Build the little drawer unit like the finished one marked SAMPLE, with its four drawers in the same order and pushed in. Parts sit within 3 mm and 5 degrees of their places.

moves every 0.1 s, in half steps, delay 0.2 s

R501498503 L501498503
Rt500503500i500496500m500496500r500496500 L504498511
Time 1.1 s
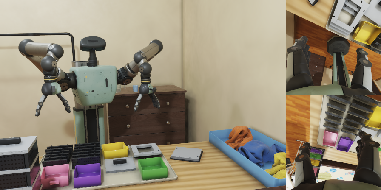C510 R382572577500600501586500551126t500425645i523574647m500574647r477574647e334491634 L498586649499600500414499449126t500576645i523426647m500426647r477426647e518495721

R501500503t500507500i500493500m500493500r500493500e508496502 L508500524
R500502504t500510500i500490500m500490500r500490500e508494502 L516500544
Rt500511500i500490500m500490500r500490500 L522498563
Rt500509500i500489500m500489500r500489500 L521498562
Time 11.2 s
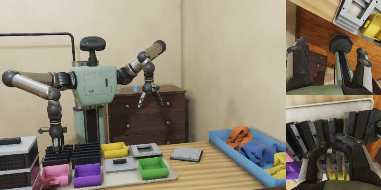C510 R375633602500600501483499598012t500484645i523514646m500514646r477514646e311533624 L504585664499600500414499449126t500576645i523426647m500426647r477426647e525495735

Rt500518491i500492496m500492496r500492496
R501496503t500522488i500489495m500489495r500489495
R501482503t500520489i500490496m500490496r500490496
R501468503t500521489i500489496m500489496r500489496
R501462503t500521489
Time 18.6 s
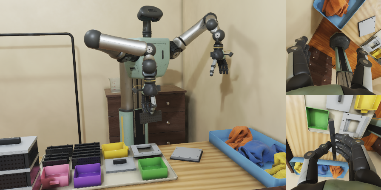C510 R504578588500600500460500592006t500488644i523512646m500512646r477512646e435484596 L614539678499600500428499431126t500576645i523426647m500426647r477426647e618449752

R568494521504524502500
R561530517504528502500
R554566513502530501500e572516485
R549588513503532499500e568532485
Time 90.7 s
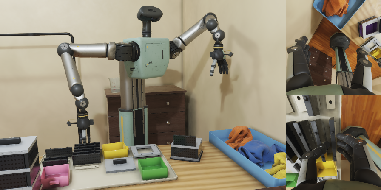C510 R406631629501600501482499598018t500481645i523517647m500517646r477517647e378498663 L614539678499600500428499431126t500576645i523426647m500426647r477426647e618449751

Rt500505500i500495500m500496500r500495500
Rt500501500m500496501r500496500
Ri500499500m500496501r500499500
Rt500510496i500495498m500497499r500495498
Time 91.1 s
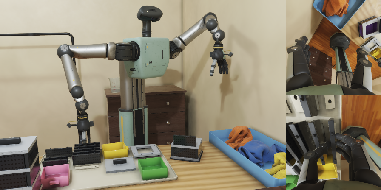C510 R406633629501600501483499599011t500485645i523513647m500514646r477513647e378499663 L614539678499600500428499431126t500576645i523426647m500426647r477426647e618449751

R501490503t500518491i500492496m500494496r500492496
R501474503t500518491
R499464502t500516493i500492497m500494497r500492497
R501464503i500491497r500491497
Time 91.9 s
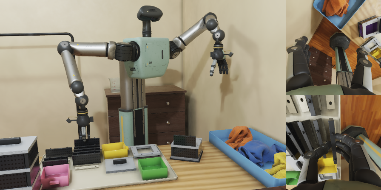C510 R406626629501600501483499599007t500488644i523512647m500512646r477512647e378494665 L614539678499600500428499431126t500576645i523426647m500426647r477426647e618449751

hold
R501488503t500515493r500490496
R501470503i500491497m500493497r500491497e499486520
R511448496500502500500t500515494
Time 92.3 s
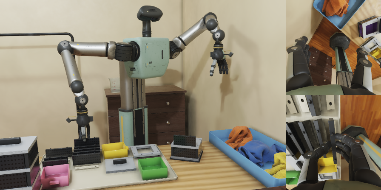C510 R406625629501600501483499599007t500488645i523512647m500512646r477512647e378494665 L614539678499600500428499431126t500576645i523426647m500426647r477426647e618449751

R524430487500508500500t500514494
R546432471500516500500
R566448457500528500500e505500458
R581466445500534500500e507522432
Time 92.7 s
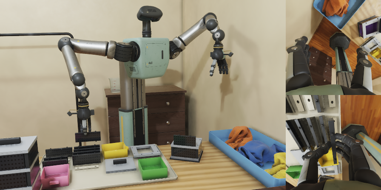C510 R410613627501600501487499599007t500487645i523512647m500512646r477512647e378488668 L614539678499600500428499431126t500576645i523426647m500426647r477426647e618449751

R589478439501534498500e513532415
R592482441501534498500t500513495e521532405
R594482446502534501500i500492497e529536401
R597482453500536500500
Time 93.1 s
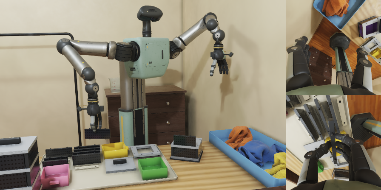C510 R427607615501600501511499599007t500487645i523512647m500512646r477512647e380491655 L614539678499600500428499431126t500576645i523426647m500426647r477426647e618449751

R600482461501536498500
R604480467501536498500m500494498r500492497
R606482475500536500500t500512495
R607482487500536500500
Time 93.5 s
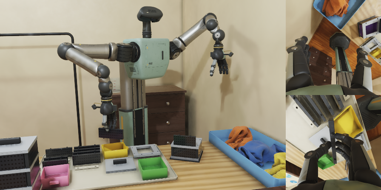C510 R446604605501600502533498594007t500487645i523512647m500512646r477512647e388498635 L614539678499600500428499431126t500576645i523426647m500426647r477426647e618449752

R609480496501536498500r500493497
R609480505501536498500i500493497m500495498
R610480512500534500500e589516421
R607482518500534500500e597510426
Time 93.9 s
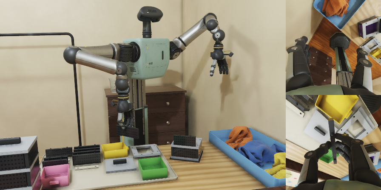C510 R472600601502600502560497580007t500487645i523512647m500512646r477512647e401503616 L614539678499600500428499431126t500576645i523426647m500426647r477426647e618449752

R607482518501534498500e602504435
R607482518501534498500
R608482521501534498500e615494448
R608482521501534498500e619474454
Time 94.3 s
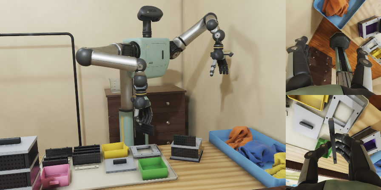C510 R496596604503600502578497563007t500487645i523512647m500512646r477512647e421505600 L614539678499600500428499431126t500576645i523426647m500426647r477426647e618449751

R608480521501534498500e624456466 Le501502494
R606480520501534498500e623448478
R608482521499534497500e626448489
R606482520498534499500e620464497
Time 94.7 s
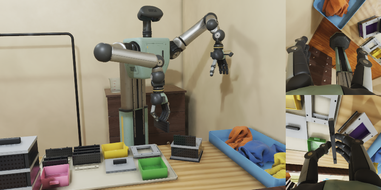C510 R519593608503600502591496542007t500487645i523512647m500512646r477512647e447500591 L614539678499600500428499431126t500576645i523426647m500426647r477426647e618449752

R607480518501532498500e615480506
R606482520501532498500e611474515
R607482518501534498500e607474522
R601490517501534498500
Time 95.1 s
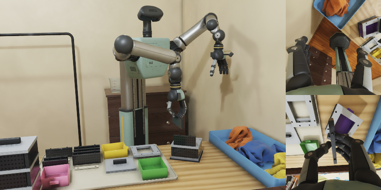C510 R543590612504600501598496518007t500487645i523512647m500512646r477512647e472492590 L615539678499600500428499431126t500576645i523426647m500426647r477426647e618449752

R598500518499536497500
R581522516499538497500
R565544513499538497500
R541566507499534497500
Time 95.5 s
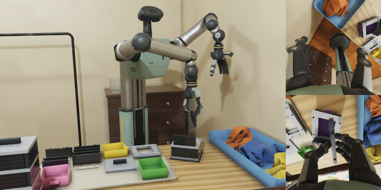C510 R565589615504600500600496491007t500487645i523512647m500512646r477512647e494490595 L615539678499600499428499431126t500576645i523426647m500426647r477426647e618449752

R523582503501530498500e537554516
R508576502500522500500
R502554501498510499500
R497530501e499534502
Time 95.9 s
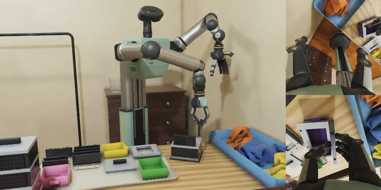C510 R574602617504600499595496469007t500487645i523512647m500512646r477512647e506500599 L615539678499600499428499431126t500576645i523426647m500426647r477426647e618449752

Re500518500
hold
hold
hold
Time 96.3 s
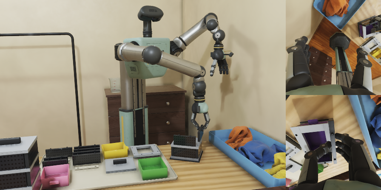C510 R574610617504600498594496465007t500487645i523512647m500512646r477512647e507506600 L615539678499600499428499431126t500576645i523426647m500426647r477426647e618449752

R497498501
R496500498
R491506491
R487510482500498500500
R485510481502498501500
R486510484
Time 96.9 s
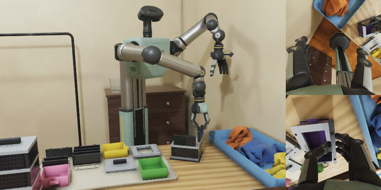C510 R573611616504600498594496465007t500487645i523512647m500512646r477512647e506506600 L615539678499600499428499431126t500576645i523426647m500426647r477426647e618449752

R491512491
R496512498
R499510502m500494497r500492497
R499510502
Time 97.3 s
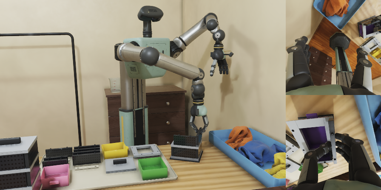C510 R571614612504600499594496466007t500487645i523512647m500512646r477512647e504507599 L615539678499600499428499431126t500576645i523426647m500426647r477426647e618449752

hold
hold
hold
hold
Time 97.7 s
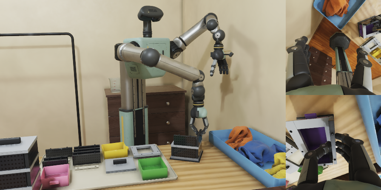C510 R571616612504600499594496466007t500487645i523512647m500512646r477512647e505509599 L615539678499600499428499431126t500576645i523426647m500426647r477426647e618449752

hold
R497498501t500506498i500496499m500497499r500496499
Rt500499500i500501500m500501500r500500501
Rr500501500
R497498501t500499500m500501500
Rt500499500i500501500m500501500r500501499
Rt500499500i500502500m500502500r500502500
Rt500494500i500505500m500505500r500505500
Rt500493499i500506499m500507500r500506499
Rm500505500r500505499
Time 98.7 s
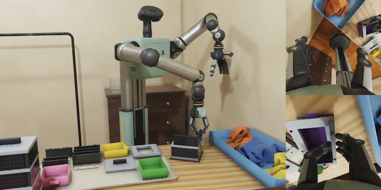C510 R571616612504600499594496466012t500485645i523514647m500515646r477514647e505509599 L615539678499600499428499431126t500576645i523426647m500426647r477426647e618449752

R497498501i500503500r500503500
hold
hold
hold
R497480501
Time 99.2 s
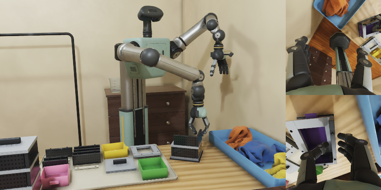C510 R571616612504600499594496466024t500478645i523520647m500520646r477520647e504509599 L615539678499600499428499431126t500576645i523426647m500426647r477426647e618449752

R494460499t500504499i500497499m500498500r500497499
R482442500500496500500t500501500i500498500m500499500r500498500
R463436502500490500500t500501500
R436452499500480500500t500507498i500496499m500497499r500496499e446462478 Le501502494
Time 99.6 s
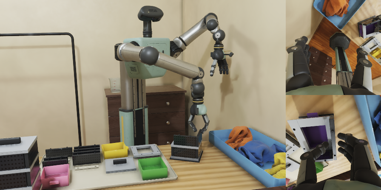C510 R570610612504600499594496466023t500479644i523519646m500520646r477519646e503507598 L615539678499600499428499431126t500576645i523426647m500426647r477426647e618449752

R410476497499470502500t500499500i500499500m500501500r500499500
R394496496501466503500t500504499i500497499m500498500r500497499
R390504496502466501500t500498502i500501501m500500501r500501501
R387508497500466500500t500499501
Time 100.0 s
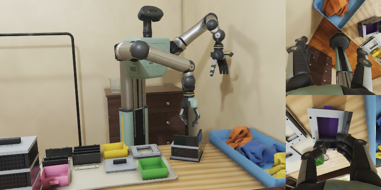C510 R556602612504600499598496483019t500482644i523517646m500518646r477517646e491499593 L615539678499600499428499431126t500576645i523426647m500426647r477426647e618449752

R389508498499466502500
R387510497499466502500i500501500r500501500e406494496
R389508498499466502500e399498501
R389508498501466503500e395506508
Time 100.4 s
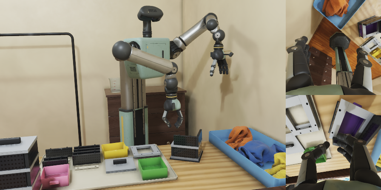C510 R531604611504600500600496509020t500481645i523518647m500518647r477518647e470499589 L614539678499600499428499431126t500576645i523426647m500426647r477426647e618449752

R387510497501466503500e392510515
R389508498499468502500e389510525
R386510499499466502500e386510537
R391510499500466500500e382516548
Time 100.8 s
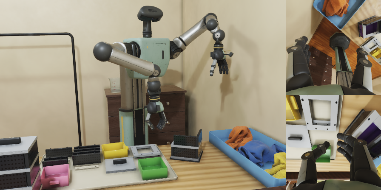C510 R508606610503600501594497533020t500481645i523518647m500518647r477518647e446500591 L614539678499600499428499431126t500576645i523426647m500426647r477426647e618449752

R391508499499466502500e379520558
R388508500499466502500
R387508502499466502500
R389508503499466502500
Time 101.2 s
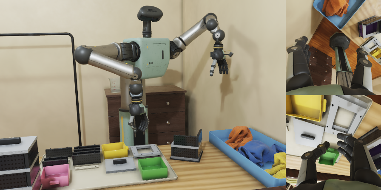C510 R487608610503600501585497553020t500481645i523518647m500518647r477518647e419503602 L614539678499600500428499431126t500576645i523426647m500426647r477426647e618449752

R390508501499466502500
R389508503499466502500
R390508505499466502500
R389508507499466502500e444504604
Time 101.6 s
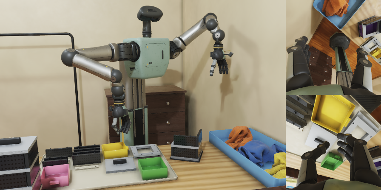C510 R459610609502600502566497575020t500481645i523518647m500518647r477518647e396506622 L614539678499600500428499431126t500576645i523426647m500426647r477426647e618449752

R389508507499466502500
R391508508497464501500
R391508508497464501500
R391508508499466502500e482486572
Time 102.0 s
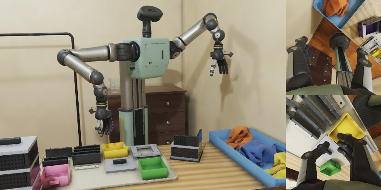C510 R435612610501600502546498589020t500481645i523518647m500518647r477518647e383507645 L614539678499600500428499431126t500576645i523426647m500426647r477426647e618449751

R392508506499466502500e487486563
R390512505500466500500e490484551
R392514506498466499500e495482538
R390514505497466501500e497486528
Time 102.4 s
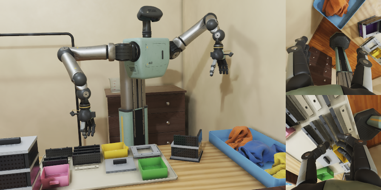C510 R411614611501600501522498598020t500481645i523518647m500518647r477518647e378503662 L614539678499600500428499431126t500576645i523426647m500426647r477426647e618449751

R393514505497466501500e499486515
R393516505499466502500e499490506
R395518504499468502500
R411518500499478502500
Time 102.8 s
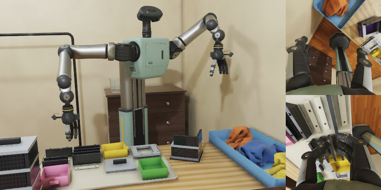C510 R391617612501600501500499600020t500481645i523518647m500518647r477518647e378499668 L614539678499600500428499431126t500576645i523426647m500426647r477426647e618449751

R432518502500488500500
R463522502
R486526502
R498518504
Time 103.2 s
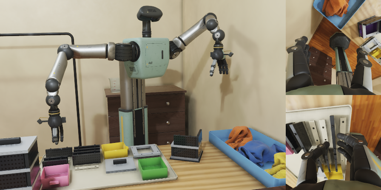C510 R370622612501600501483499598020t500481645i523518647m500518647r477518647e378499666 L614539678499600500428499431126t500576645i523426647m500426647r477426647e618449751

hold
hold
hold
hold
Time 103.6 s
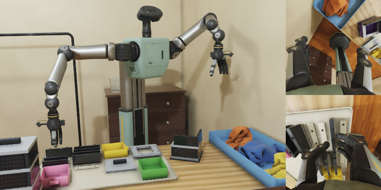C510 R369625612501600501483499598020t500481645i523518647m500518647r477518647e378501664 L614539678499600500428499431126t500576645i523426647m500426647r477426647e618449751

hold
hold
R504498502
hold
R501498503
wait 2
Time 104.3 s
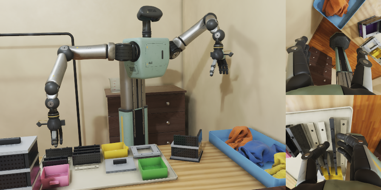C510 R370625612500600501483499598020t500481645i523518647m500518647r477518647e378501664 L614539678499600500428499431126t500576645i523426647m500426647r477426647e618449751

R499514502e499516502 Le500500500
R499528502497500501500
R499534502
R501530503t500501500i500498500m500498500r500498500
R502518501t500504500i500495500m500495500r500495500
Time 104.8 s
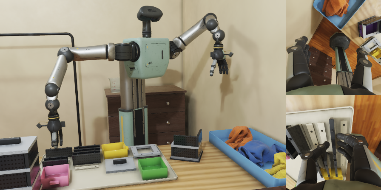C510 R370628612500600501483499598020t500481645i523518647m500518647r477518647e378504664 L614539678499600500428499431126t500576645i523426647m500426647r477426647e618449751

R501506503m500495500
Rt500504500i500495500m500494500r500495500
Rt500504500i500495500m500495500r500495500
Rt500504500
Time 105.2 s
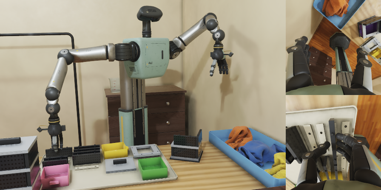C510 R370633612500600500483500598014t500483645i523515647m500515647r477515647e378507663 L614539678499600500428499431126t500576645i523426647m500426647r477426647e618449751

Rt500504499i500498499m500497499r500498499
R499496502t500513494i500494497m500493497r500494497
R499484502t500520490i500490495m500490495r500490495
R501470503t500517491i500491496m500491496r500491496
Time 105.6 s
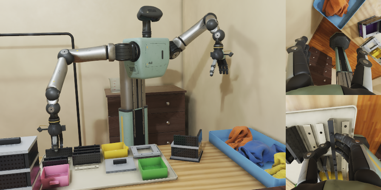C510 R370633612500600500483500598009t500485645i523512647m500512647r477512647e378507663 L614539678499600500428499431126t500576645i523426647m500426647r477426647e618449751

R500464504t500517492m500490496r500491496
R500466504t500517492i500490496r500490496
R499478502t500518492m500489496
hold
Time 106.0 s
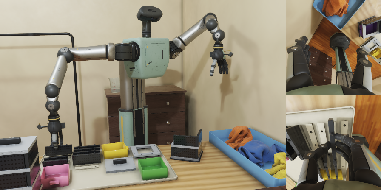C510 R370628612500600500483500598007t500487644i523511646m500511646r477511646e378503664 L614539678499600500428499431126t500576645i523426647m500426647r477426647e618449751

R499498502
hold
R501494503
R500480504
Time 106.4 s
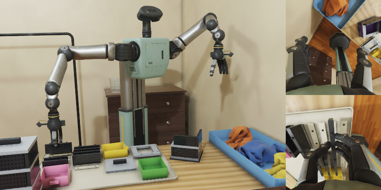C510 R370626612500600500483500598007t500487644i523511646m500511647r477511646e378501665 L614539678499600500428499431126t500576645i523426647m500426647r477426647e618449751

R500460504500502500500e498482517
R503434504500514500500e499474524
R510418503500526500500e499464529
R530424504500532500500e501472525
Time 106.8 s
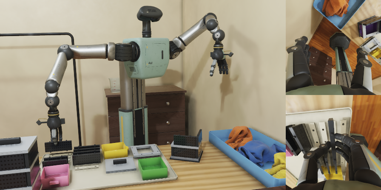C510 R370623612500600500483500598007t500487644i523511646m500511647r477511646e378499666 L614539678499600500428499431126t500576645i523426647m500426647r477426647e618449751

R555444503501534498500e500488522
R580466502503536499500e499502511
R597482502500536500500e500510500
R608492503500536500500e500520491
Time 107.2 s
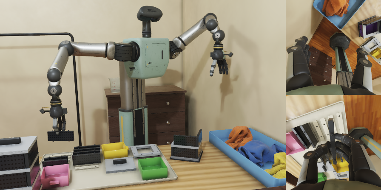C510 R376607612500600500505500600007t500487644i523511646m500511647r477511646e378493673 L614539678499600500428499431126t500576645i523426647m500426647r477426647e618449751

R610492504501536498500
R613492503501536498500
R610492504501536498500
R608492503500538500500
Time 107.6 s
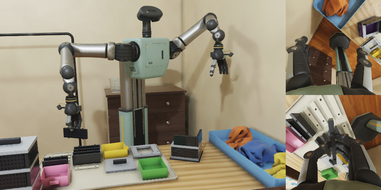C510 R399604612500600501532499595007t500487644i523511646m500511647r477511646e377496672 L614539678499600500428499431126t500576645i523426647m500426647r477426647e618449751

R606492502500538500500e512500428
R610492504501536498500
R610494504501536498500
R608494503501538498500
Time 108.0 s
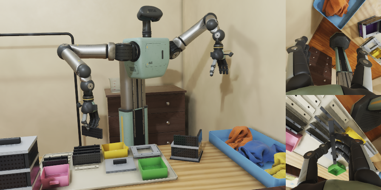C510 R422603612500600501556499583007t500487644i523511646m500511647r477511646e379498660 L614539678499600500428499431126t500576645i523426647m500426647r477426647e618449751

R612492504501538498500
R610490508501536498500e549520397
R611490511499538497500e560522398
R608492516501538498500
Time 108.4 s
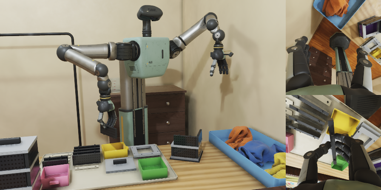C510 R446602612501600502576498565007t500487644i523511646m500511647r477511646e385500640 L614539678499600500428499431126t500576645i523426647m500426647r477426647e619449751

R607492518501538498500
R608492521501538498500t500517492
R609492523500538500500
R608494525500538500500e626506409
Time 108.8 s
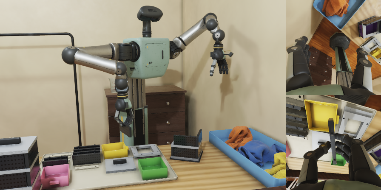C510 R470601615502600502591498542007t500487644i523511646m500511647r477511646e400504617 L614539678499600500428499431126t500576645i523426647m500426647r477426647e618449751

R608498525499538497500e631500425
R607500522499536497500
R608504521501536498500
R607508518501538498500e638498466
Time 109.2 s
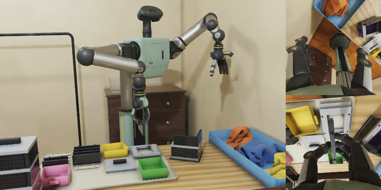C510 R493600619502600501599498515007t500487644i523511646m500511647r477511646e426505598 L614539678499600500428499431126t500576645i523426647m500426647r477426647e618449751

R606512515501538498500e640482478
R606514512499536497500e629486488
R602516511499534497500
R585516509501530498500
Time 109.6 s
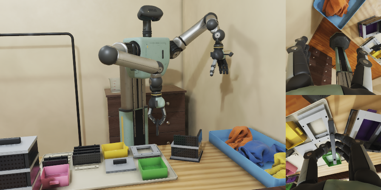C510 R517602623502600500599498487007t500487644i523511646m500511647r477511646e456503589 L614539678499600500428499431126t500576645i523426647m500426647r477426647e618449752

R562518506500522500500
R534522504
R513526502
R499518502
